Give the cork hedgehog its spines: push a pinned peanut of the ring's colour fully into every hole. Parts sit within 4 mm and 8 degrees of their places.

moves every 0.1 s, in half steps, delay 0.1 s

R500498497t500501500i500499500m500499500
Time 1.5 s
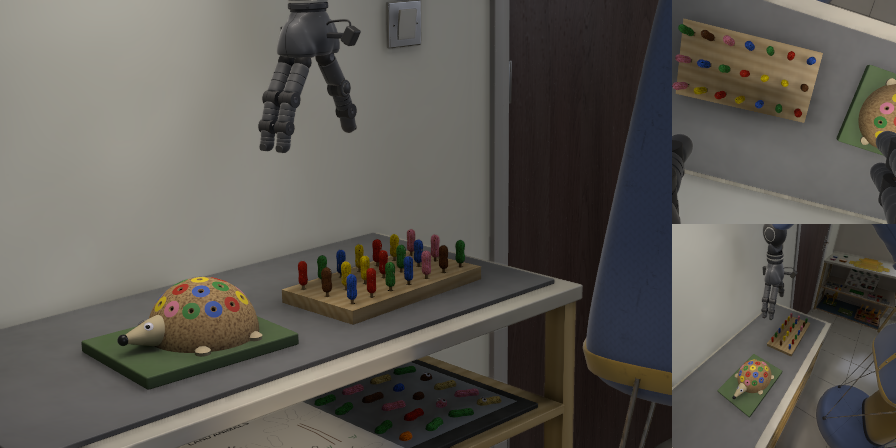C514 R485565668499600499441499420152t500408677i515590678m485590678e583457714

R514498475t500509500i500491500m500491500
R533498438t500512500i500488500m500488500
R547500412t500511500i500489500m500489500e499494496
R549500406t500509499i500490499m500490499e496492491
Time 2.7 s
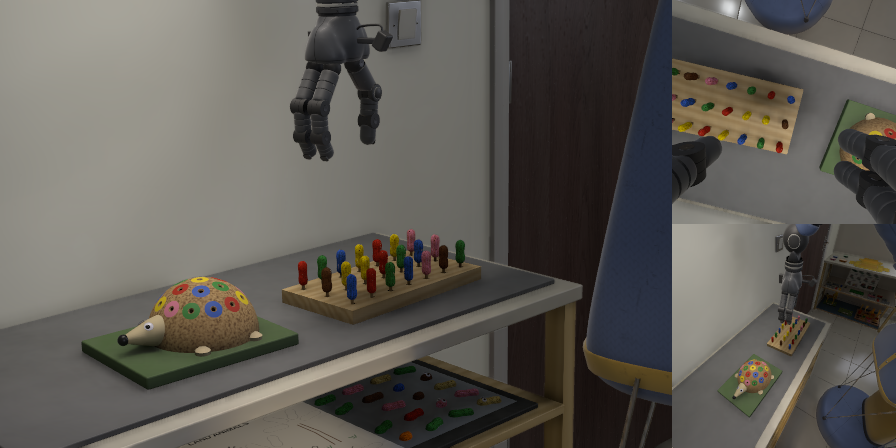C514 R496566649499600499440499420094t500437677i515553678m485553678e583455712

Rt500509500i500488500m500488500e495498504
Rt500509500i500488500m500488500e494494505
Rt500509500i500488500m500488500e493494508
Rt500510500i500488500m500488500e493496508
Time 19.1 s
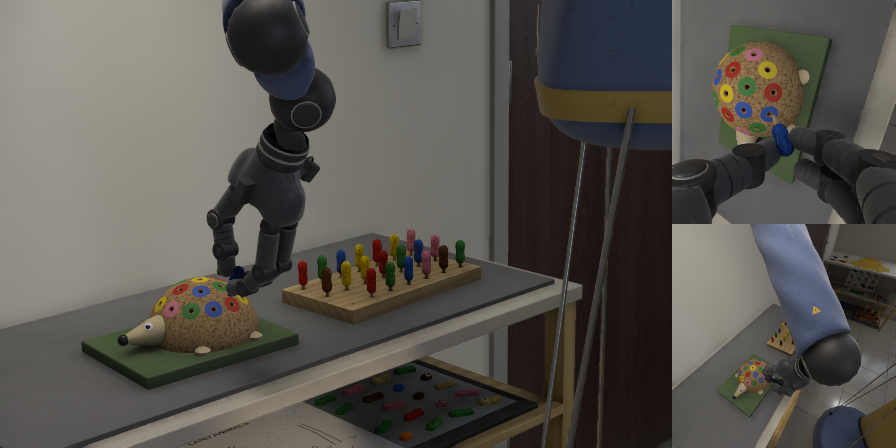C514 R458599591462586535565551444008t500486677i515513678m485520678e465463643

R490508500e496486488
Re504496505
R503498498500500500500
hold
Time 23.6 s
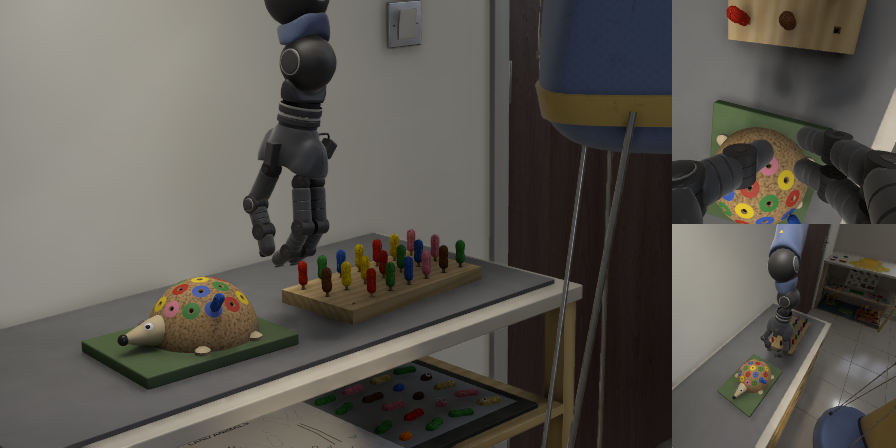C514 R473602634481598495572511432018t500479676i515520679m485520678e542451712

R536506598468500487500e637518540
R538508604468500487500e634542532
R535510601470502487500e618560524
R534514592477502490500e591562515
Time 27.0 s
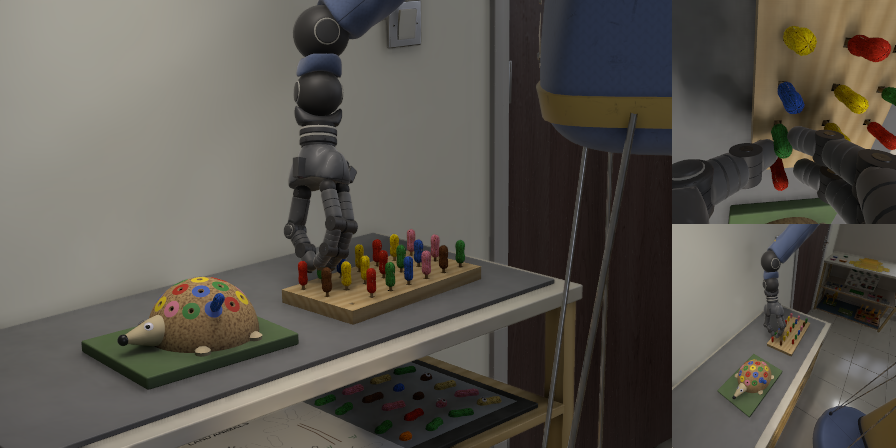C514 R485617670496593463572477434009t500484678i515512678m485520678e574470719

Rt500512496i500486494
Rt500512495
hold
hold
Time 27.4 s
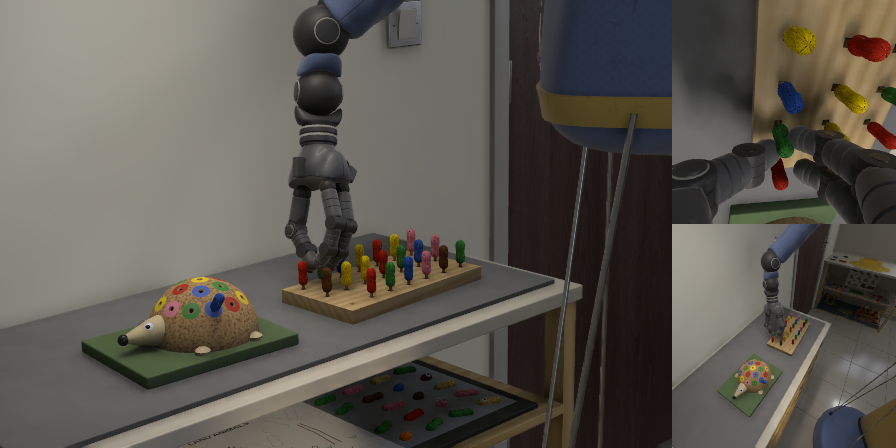C514 R485617670496593463571477434008t500486678i515513678m485520678e574470719

R500476497
R499450496
R495426486504500499500
R487414470510498497500
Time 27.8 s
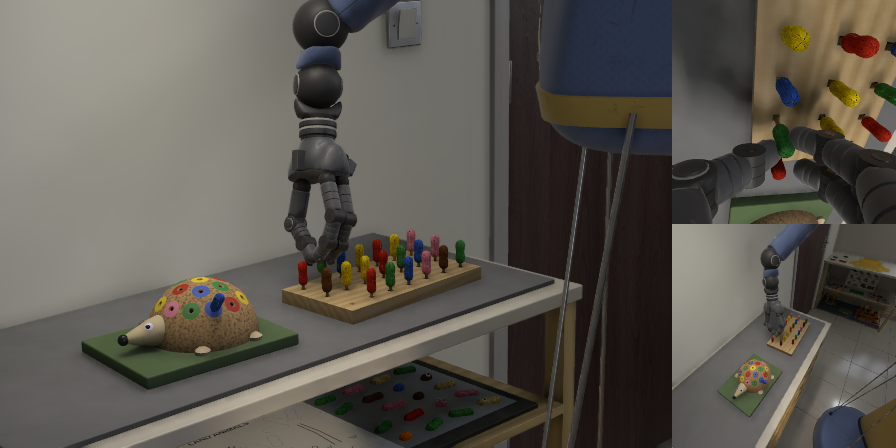C514 R485611670496593463571477434008t500486678i515513678m485520678e577467720

R474418445516496495500e460470497
R463432423521494494500e424474492
R453452408525494494500
R451466402528494494500e371482474
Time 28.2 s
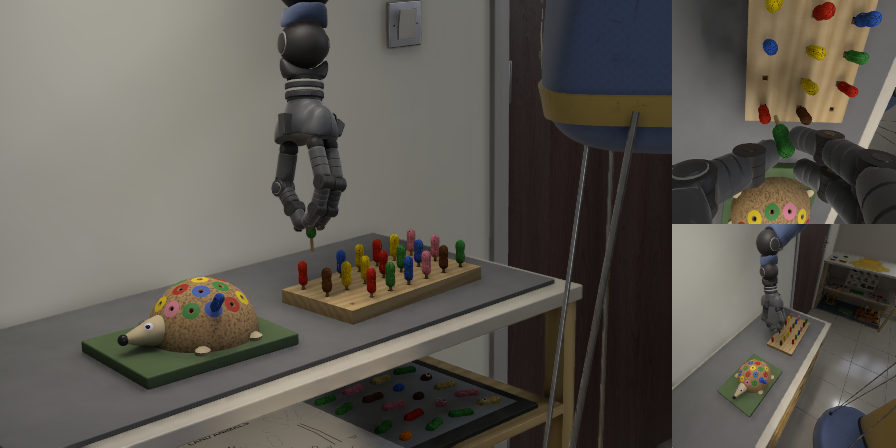C514 R478595656500597477573485433008t500486678i515513678m485520678e564462718

R453478403528494494500e361494464
R456484408526494495500
R460490413526494495500
R459492416526494495500
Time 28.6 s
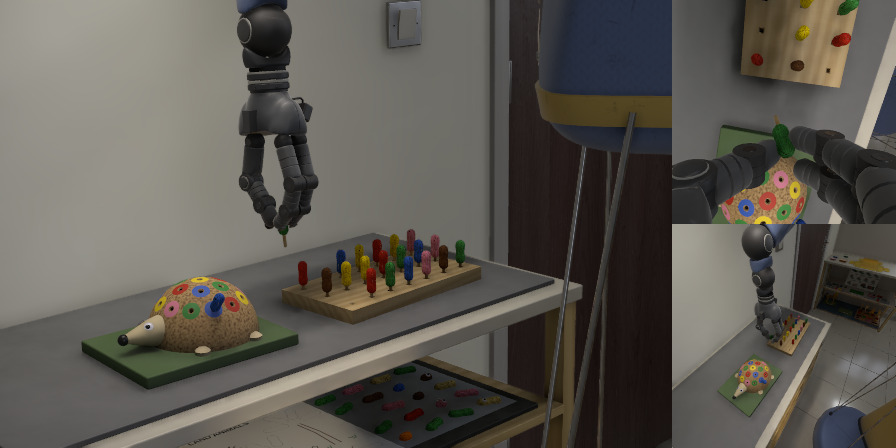C514 R469592640503600494575494434008t500486678i515513678m485520678e534460709

R462496419525494496500
R461500422525494496500e358494417
R463502423524494495500
R461502422524494495500
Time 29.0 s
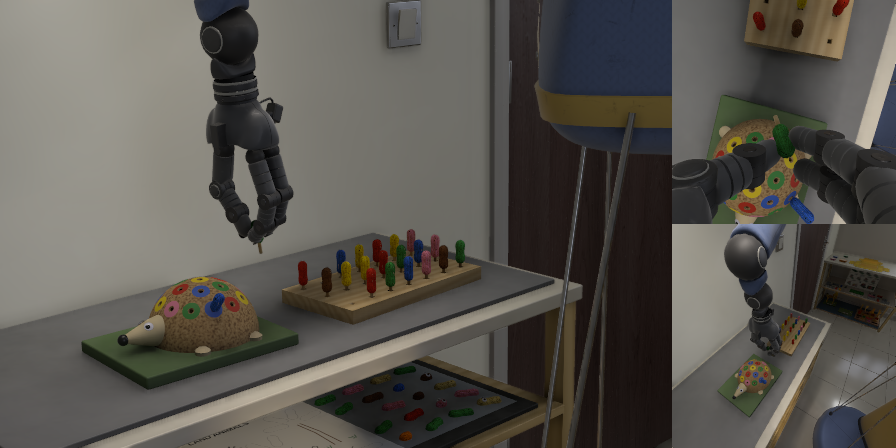C514 R461592623505599512578503437008t500486678i515513678m485520678e504459691

R463506423524496495500
R461508422525496496500
R461510424522496496500
R461514424520496497500e406510378
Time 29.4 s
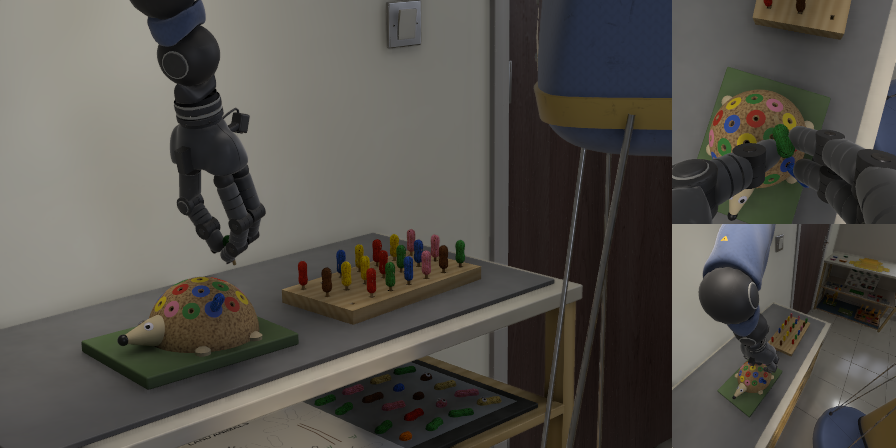C514 R453594608508596528580511441008t500486678i515513678m485520678e480462667

R459518426519496498500e411502371
R457524430517496500500e423498373
R462534439513496498500e435508383
R468530467509496498500e458494414
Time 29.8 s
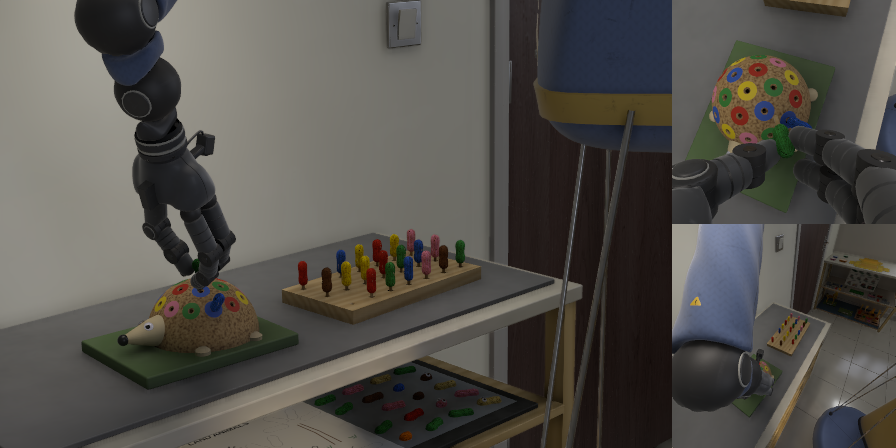C514 R444599593509591540581516444008t500486678i515513678m485520678e464462640

R484532492504498499500e474494449
R492514503e489490478
hold
hold
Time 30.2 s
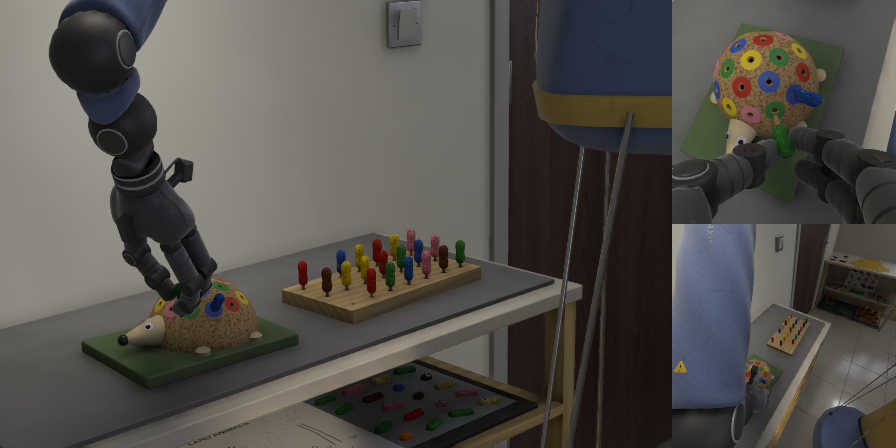C514 R441605591509590543582517446008t500486678i515513678m485520678e461461633

R503496498
R503500498
R504502502e499496498
R505504506500502500500e496486495
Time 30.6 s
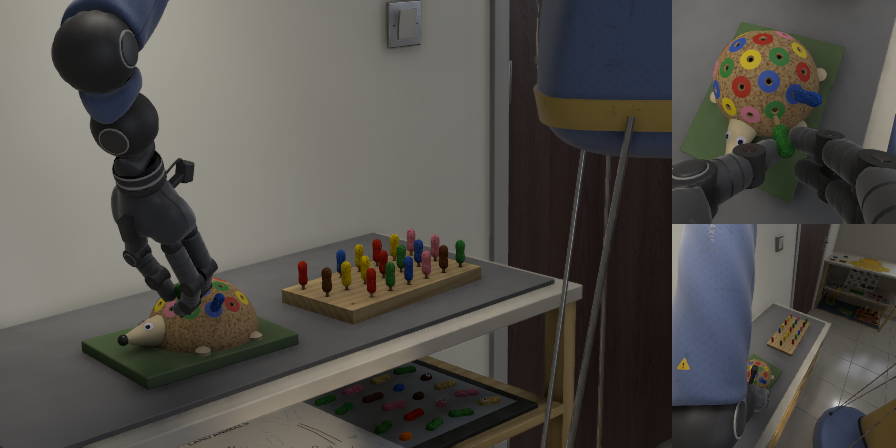C514 R441604591509590543582517446008t500486678i515513678m485520678e461460633

R504506509e494486492
R504508512e499492496
R502508513
R501510514
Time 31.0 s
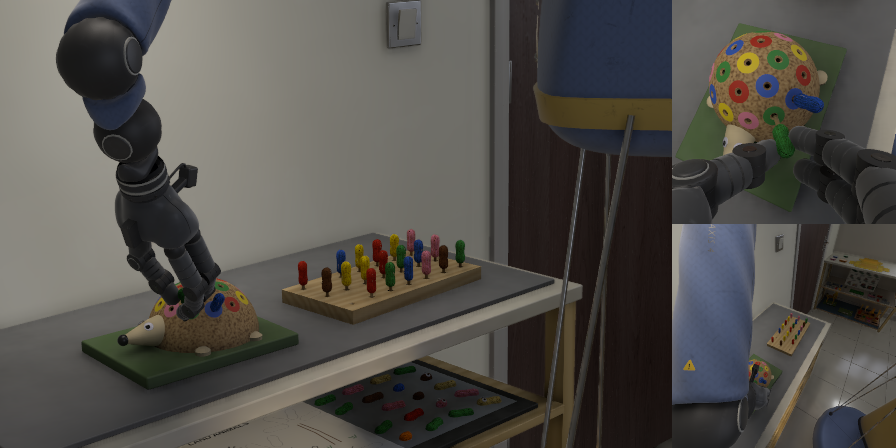C514 R441606594510590543582517445008t500486678i515513678m485520678e460457632

R503516518
R503512518
R503508510
hold
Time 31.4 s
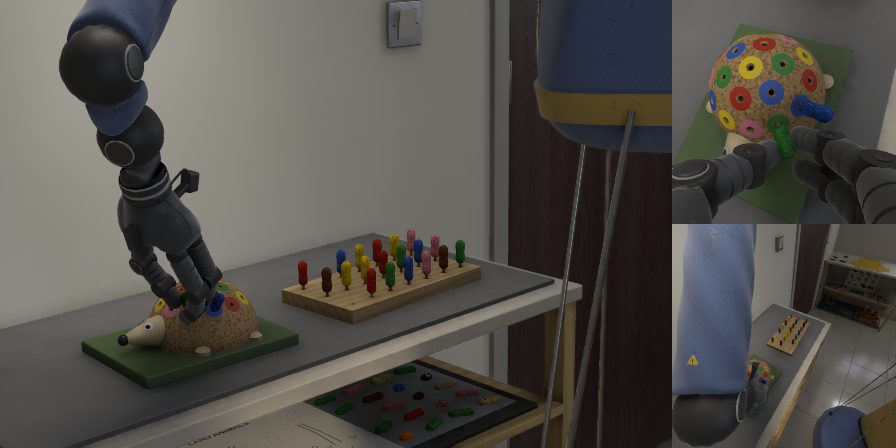C514 R442609597510590542582517445007t500487677i515514678m485520678e461459634

R501502502
hold
hold
R500500497
R501500494
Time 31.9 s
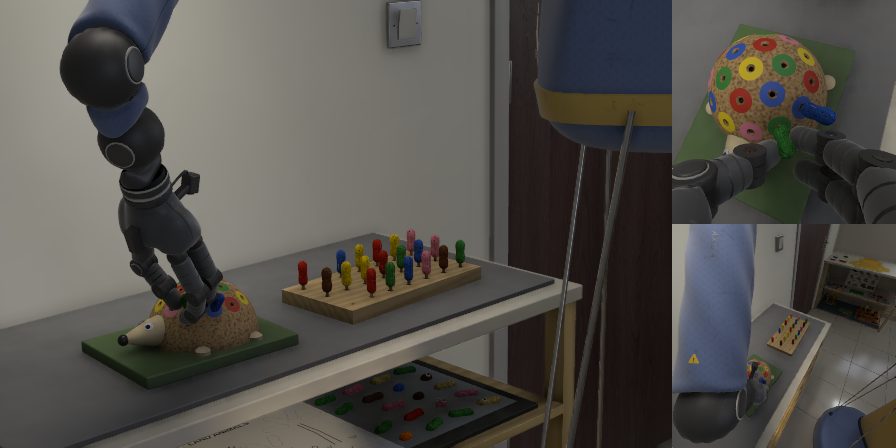C514 R441609597510590542582517445007t500487677i515514678m485520678e461459634

R500500497
R503502500
R502502503
R502504503
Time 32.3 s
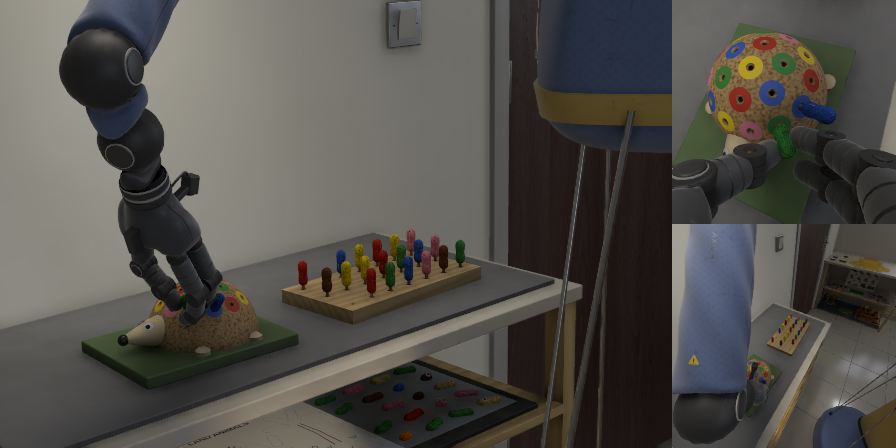C514 R441610597510590543582517445007t500487677i515514678m485520678e461460634

hold
hold
R503500500t500499500i500493498
R502498499i500497499
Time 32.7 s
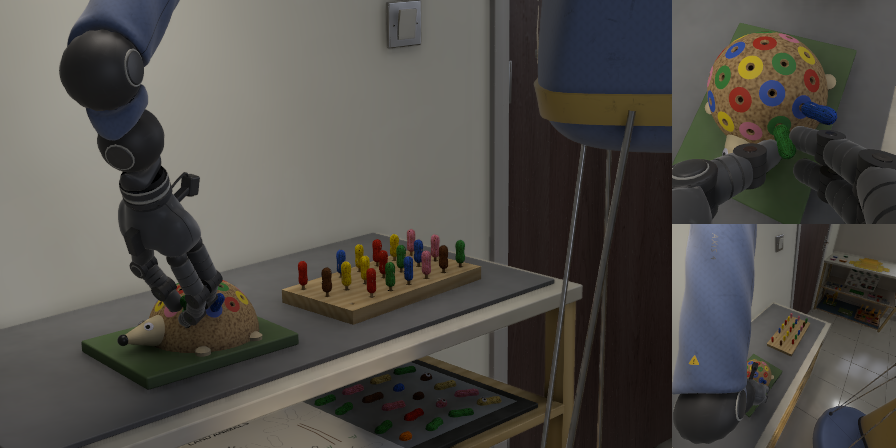C514 R442610597510590543582517445008t500486677i515514678m485520678e461460634

Ri500501500
R501496494t500500499i500502500m500502500
R501484482t500498500i500503500m500504500
R503468468t500497500i500503500m500505500
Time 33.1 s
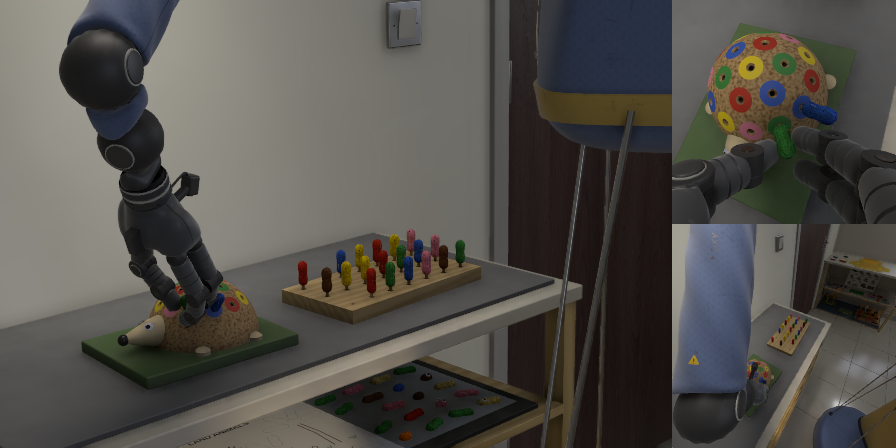C514 R441609596510590542582517445012t500484677i515516678m485521678e461459633

R522452473498498501500t500497500i500503500m500503500
R547448492494498499500t500495500m500499500e516462535
R569456526489496498500i500502500m500496500e537462577
R581472552483494498500e559470613
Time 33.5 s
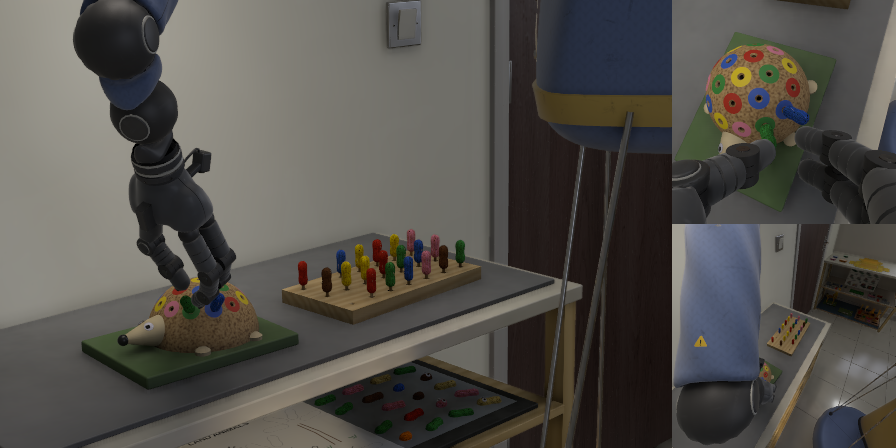C514 R450600595509592539583515446019t500479677i515519678m485522678e464452640

R583484568480494497500t500500499e577476633
R583488571479494498500
R579492569479492498500e595476627
R576494565478492497500e603474621
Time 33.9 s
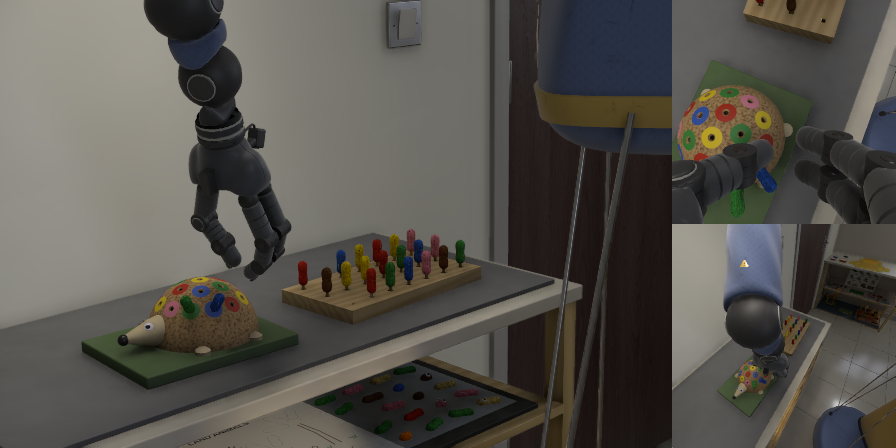C514 R466598610507596526586507449018t500479676i515520678m485520678e481446667

R569494563478492497500
R568496561478492497500
R567498563478492497500
R564498562478492497500e639504603
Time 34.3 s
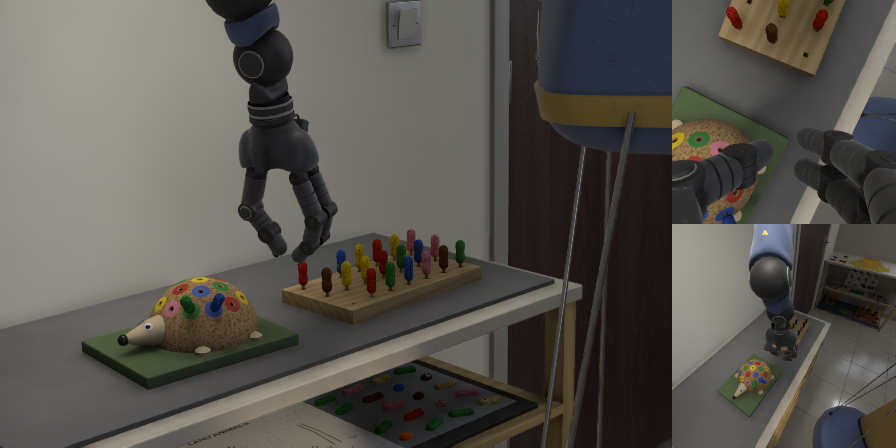C514 R480597623508599511589497454018t500479676i515520678m485520678e505445691

R565500561478492497500e645506594
R565500561478492497500e652510586
R565500564477492500500e656508575
R567502567476492498500
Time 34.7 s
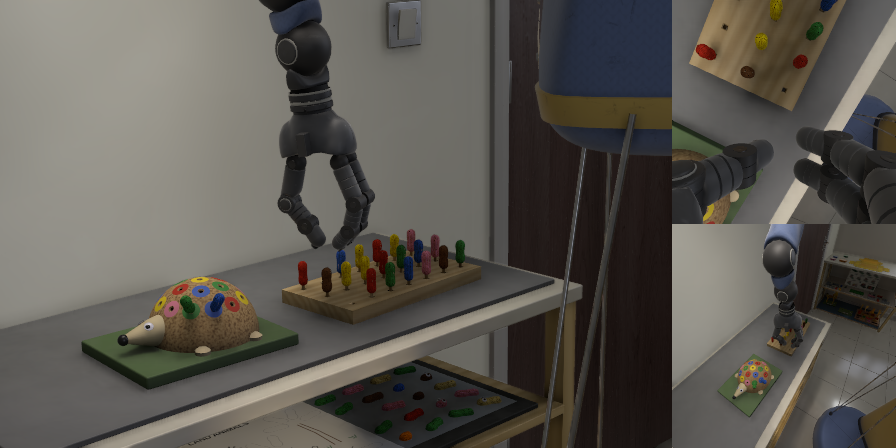C514 R494598637510599495591489461018t500479676i515520678m485520678e536445709

R571506569476492498500
R571506572476492498500
R575508574479492498500
R572512573480492497500
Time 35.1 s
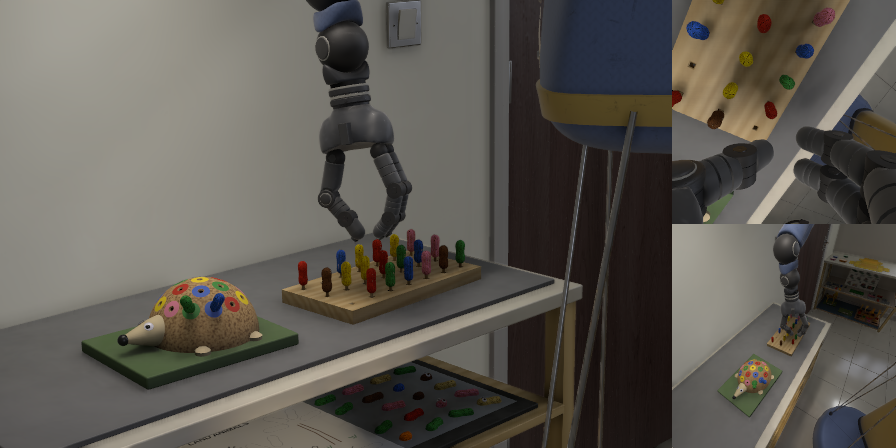C514 R511600654512597477594481470018t500479676i515520678m485520678e569450719

R570514570482492499500e630540513
R565518567484492499500e619550509
R562522559487494500500e598550501
R550526547490496497500
